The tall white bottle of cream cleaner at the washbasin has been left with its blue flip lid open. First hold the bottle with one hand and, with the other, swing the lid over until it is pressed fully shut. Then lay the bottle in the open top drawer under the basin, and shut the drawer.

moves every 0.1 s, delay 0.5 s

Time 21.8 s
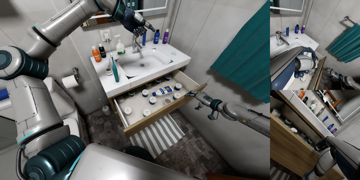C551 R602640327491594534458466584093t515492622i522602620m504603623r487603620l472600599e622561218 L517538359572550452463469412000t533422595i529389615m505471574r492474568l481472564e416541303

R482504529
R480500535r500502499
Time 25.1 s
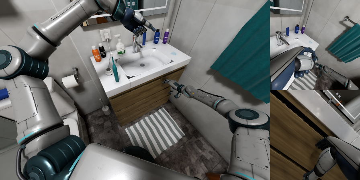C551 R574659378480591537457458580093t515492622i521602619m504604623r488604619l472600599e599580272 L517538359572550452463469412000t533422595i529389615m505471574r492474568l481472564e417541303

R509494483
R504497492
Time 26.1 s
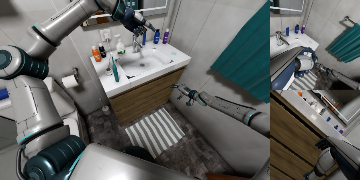C551 R584651359480591537457458580093t515492622i521602619m504604623r488604619l472600599e614571253 L517538359572550452463469412000t533422595i529389615m505471574r492474568l481472564e417541303

hold
hold
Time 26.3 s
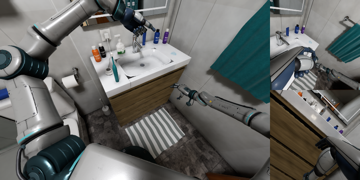C551 R584651359480591537457458580093t515492622i521602619m504604623r488604619l472600599e614571253 L517538359572550452463469412000t533422595i529389615m505471574r492474568l481472564e417541303

hold
hold
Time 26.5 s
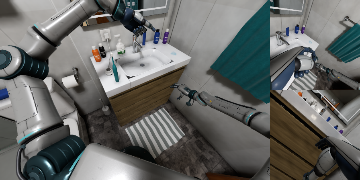C551 R584651359480591537457458580093t515492622i521602619m504604623r488604619l472600599e614571253 L517538359572550452463469412000t533422595i529389615m505471574r492474568l481472564e417541303

hold
hold
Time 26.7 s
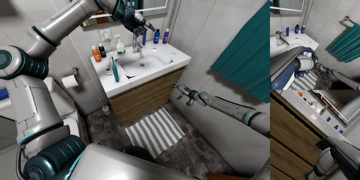C551 R584651359480591537457458580093t515492622i521602619m504604623r488604619l472600599e614571253 L517538359572550452463469412000t533422595i529389615m505471574r492474568l481472564e417541303

done
